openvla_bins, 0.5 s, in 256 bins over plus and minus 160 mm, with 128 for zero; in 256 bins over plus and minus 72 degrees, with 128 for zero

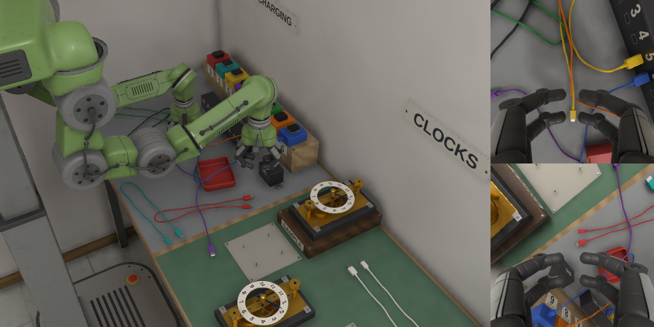R 36 4 1503, 0 73 68, -100 -6 7, 21, tips 18 -18 131, 18 18 131, -18 18 130, -18 -18 130. L -189 -96 1767, -1 62 79, 100 -3 3, 16, tips 19 16 130, 18 -16 131, -18 -16 131, -18 16 131. Base. Camera 1966, -1 -74 -68

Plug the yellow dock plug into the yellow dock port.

128 128 128 128 128 128 42 128 128 128 128 128 128 128 128 128 128 128 128 129 149 145 132 128 128 33 128 128 128 128 128 128 128 128 128 128 128 128 128 128 128
